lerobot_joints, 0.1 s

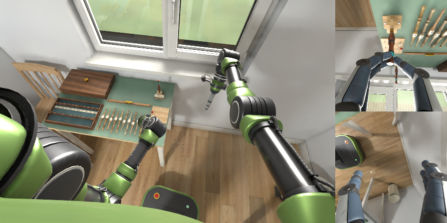R joints -13 56 26 14 -113 23, 680 -56 287, 9 1 -100, 99 -14 9, 126, tips 0 -75 146, 12 74 147, -12 74 147. L joints -12 -13 103 -47 -77 -60, 484 231 183, 50 0 -86, -2 100 0, 5, tips 0 12 146, 12 -7 146, -12 -12 147. Torso joints 824. Camera 99 20 1034, 48 15 -86, 29 -96 0
{"right_j1.pos": -13.2, "right_j2.pos": 55.6, "right_j3.pos": 25.9, "right_j4.pos": 14.4, "right_j5.pos": -113.2, "right_j6.pos": 22.8, "right_grip.pos": 100, "right_thumb_x.pos": 0.0, "right_thumb_y.pos": -74.8, "right_thumb_z.pos": 145.6, "right_index_x.pos": 11.5, "right_index_y.pos": 73.6, "right_index_z.pos": 146.7, "right_middle_x.pos": -11.5, "right_middle_y.pos": 73.6, "right_middle_z.pos": 146.7, "left_j1.pos": -12.0, "left_j2.pos": -12.8, "left_j3.pos": 103.2, "left_j4.pos": -46.9, "left_j5.pos": -76.7, "left_j6.pos": -60.1, "left_grip.pos": 4, "left_thumb_x.pos": 0.0, "left_thumb_y.pos": 12.5, "left_thumb_z.pos": 145.5, "left_index_x.pos": 11.5, "left_index_y.pos": -7.1, "left_index_z.pos": 146.4, "left_middle_x.pos": -11.5, "left_middle_y.pos": -12.0, "left_middle_z.pos": 147.0, "t1.pos": 824.5}

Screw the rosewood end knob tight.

{"right_j1.pos": -13.2, "right_j2.pos": 55.6, "right_j3.pos": 25.9, "right_j4.pos": 14.4, "right_j5.pos": -113.2, "right_j6.pos": 22.8, "right_grip.pos": 100, "right_thumb_x.pos": 0.0, "right_thumb_y.pos": -74.8, "right_thumb_z.pos": 145.6, "right_index_x.pos": 11.5, "right_index_y.pos": 73.6, "right_index_z.pos": 146.8, "right_middle_x.pos": -11.5, "right_middle_y.pos": 73.6, "right_middle_z.pos": 146.8, "left_j1.pos": -12.1, "left_j2.pos": -12.8, "left_j3.pos": 103.2, "left_j4.pos": -47.0, "left_j5.pos": -76.7, "left_j6.pos": -60.0, "left_grip.pos": 0, "left_thumb_x.pos": 0.0, "left_thumb_y.pos": -9.0, "left_thumb_z.pos": 134.4, "left_index_x.pos": 11.5, "left_index_y.pos": 7.9, "left_index_z.pos": 138.7, "left_middle_x.pos": -11.5, "left_middle_y.pos": 7.6, "left_middle_z.pos": 138.6, "t1.pos": 824.5}
